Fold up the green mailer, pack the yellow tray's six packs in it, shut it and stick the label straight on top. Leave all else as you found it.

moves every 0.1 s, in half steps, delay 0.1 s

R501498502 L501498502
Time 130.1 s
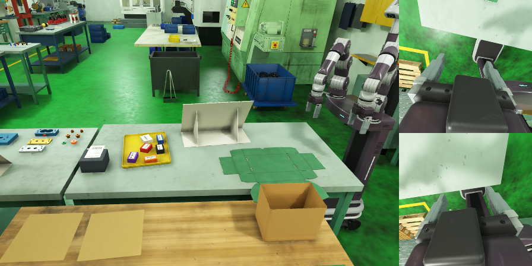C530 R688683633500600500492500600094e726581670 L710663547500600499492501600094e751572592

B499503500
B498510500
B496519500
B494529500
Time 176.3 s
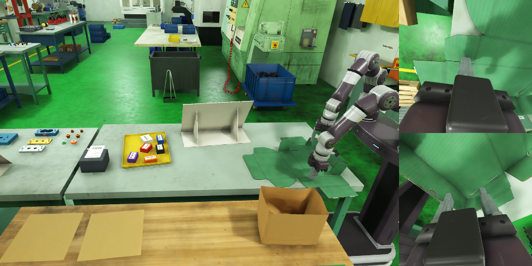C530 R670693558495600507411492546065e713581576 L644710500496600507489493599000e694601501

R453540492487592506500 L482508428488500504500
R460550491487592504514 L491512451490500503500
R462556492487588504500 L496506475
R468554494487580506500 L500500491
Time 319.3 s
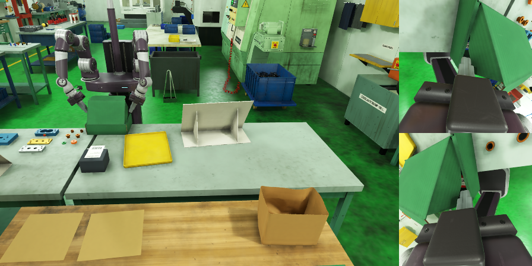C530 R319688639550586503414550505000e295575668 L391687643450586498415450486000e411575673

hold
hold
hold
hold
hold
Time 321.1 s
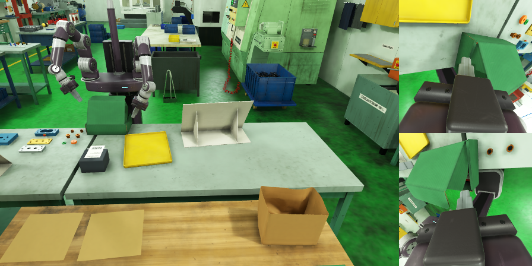C530 R314666638549587500414549485000e294564680 L398689622450586499414450489000e415582664

R572430493442418504523 L494532411496504500500
R589450494441418503500 L469536433495504498500
R598468496441418503522 L443538457
R601486501441418503500 L422536487496502500500
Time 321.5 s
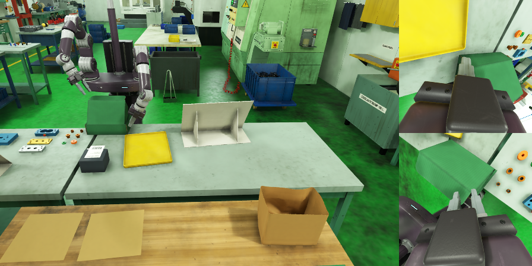C530 R330653636548587492440526424041e301558693 L395696606450587499414450493000e413595654

R603500505441420503518 L417532512496504500500
R606508505445424501500 L432520525
R606510507451432500504 L453512528
R606510505469456500500 L478504518498500501500
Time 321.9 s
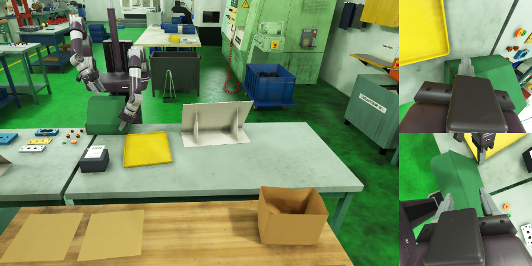C530 R351654637553584486491489401068e307560697 L380702607450587499413450496000e405598651

R598512505 L493500508
R564522504
R525534505498500496500
R501556520496500497500
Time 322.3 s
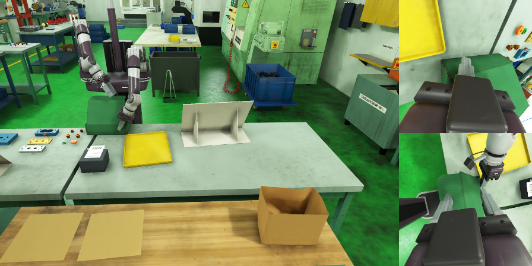C530 R368658637554583486504480402068e313563693 L379702609450587498414450496000e403598652

R496574533495500498500
R496574529
R497558513
R500544500498500501500
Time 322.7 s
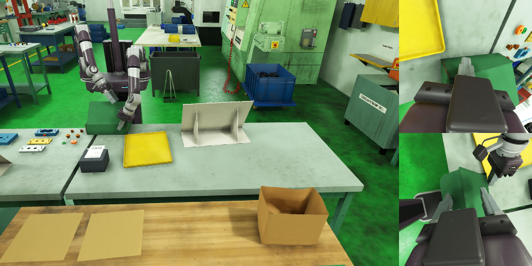C530 R368672642556581484504478403068e314571692 L378702609450587498414450496000e403597652

R499538494496500502500
R499534494
R498532496496500500500
R498532496
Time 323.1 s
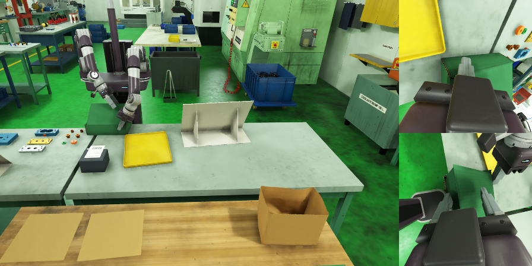C530 R368680642556582484505477403069e316577689 L378702609450587498414450496000e403598652

R497534499494502501500
R498532501
R499528503
R498524505
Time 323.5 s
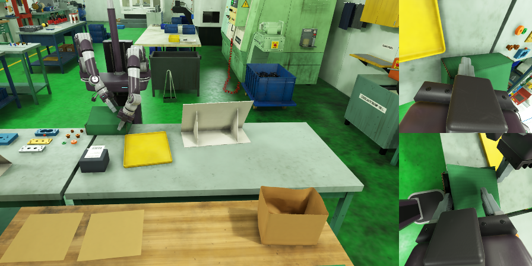C530 R368686642556581482504475403069e316583689 L378702609450587498413450496000e403598652

R498522510498500501513
R498518514509500500500
R499516521519500502503
R500514518523500502500
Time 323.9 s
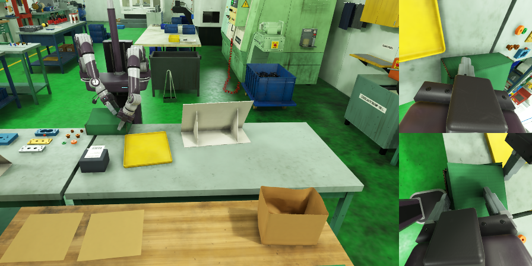C530 R367691644556582485504480402087e317586688 L378702609450587498413450496000e403598652

R500520518521500501500
R500520513518500500500
R499520512513498500500
R500518509
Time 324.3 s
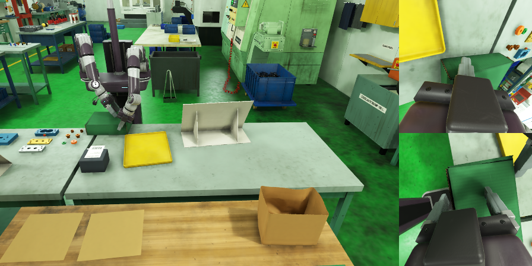C530 R367694646555584496504493400087e319586682 L378702609450587498414450496000e403597652

R499514507503500501504
R500508504
hold
R499502503502500499497
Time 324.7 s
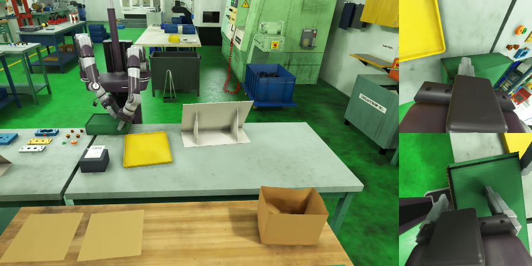C530 R367696647555584497504494400091e320588680 L378702609450587498414450496000e403597652

hold
hold
hold
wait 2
R488484499508510503488 L513484489499500498500
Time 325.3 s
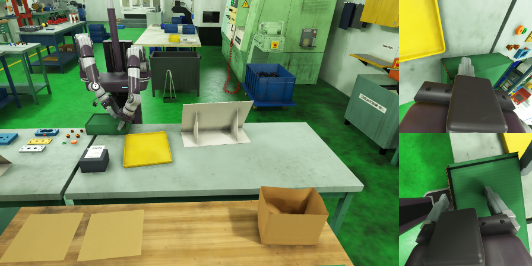C530 R367696646555583497504494400088e320588680 L378702609450587498414450496000e403598652

R473462496516522505466 L525468479
R450446494523534506500 L545450482499500498500
R427446501529542508478 L561440496499502498500
R412454512530548510500 L569434513500500496500
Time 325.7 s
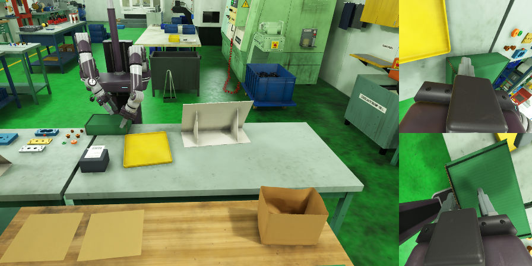C530 R360689645552586498486506401041e317581680 L385695606451587498413451496000e406595653

R405464521530548510479 L568438529500500496500
R402470524531548509500 L557446552500500496500
R406472522531546509491 L543458572
R424478518524536508500 L528470587503502496500
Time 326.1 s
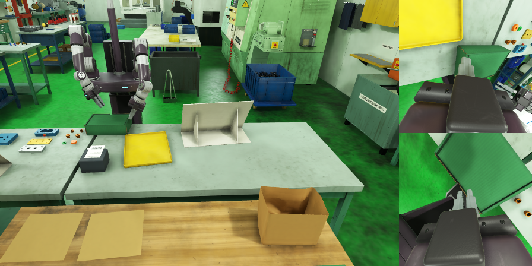C530 R340681648546589499453524415000e309571683 L398683613453588497412453496000e412584660

R445484514517526507500 L518478594502502495500
R470492508509514504500 L512480599
R489496505 L511482602503500496500
L512482601503500496500
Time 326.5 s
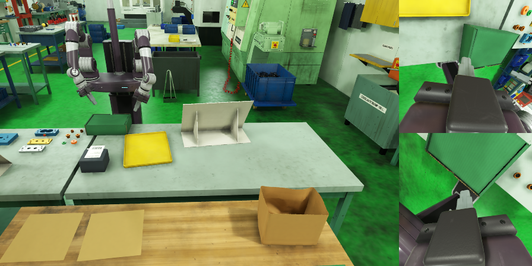C530 R331678650543590501439530427000e304566685 L402678633455589497411455496000e413573672

L511482597
L508486579501502497500
L505490555
L502494530
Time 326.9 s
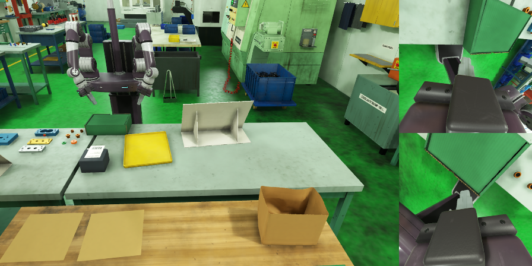C530 R331678650542591502439530427000e304566684 L404675650457590497410457496000e413566684

hold
L500500504502500499500
hold
hold
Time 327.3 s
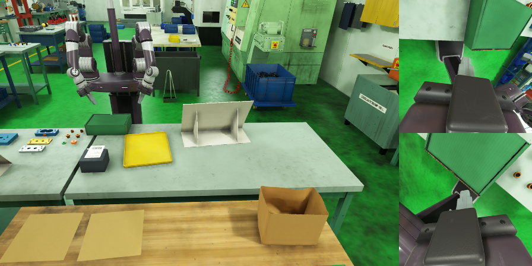C530 R331678650542591502439530427000e304566684 L404675652458591498410458496000e413564687

hold
L499500498499502498500
L503508487495506494500
L510522466487514484500
L514536439478524473500
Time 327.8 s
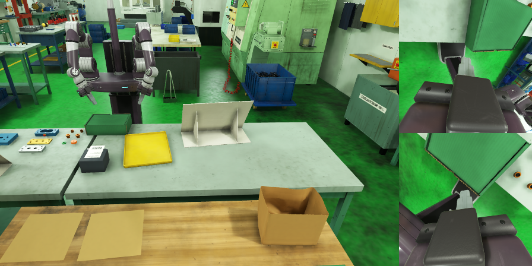C530 R331678650542591502439530427000e304566685 L405677650460592497408460500000e413565686

L516544411466536463500
L513546384457546454500e470530448
L502542360450552445500e459538440
L486532342443558439500e443544439
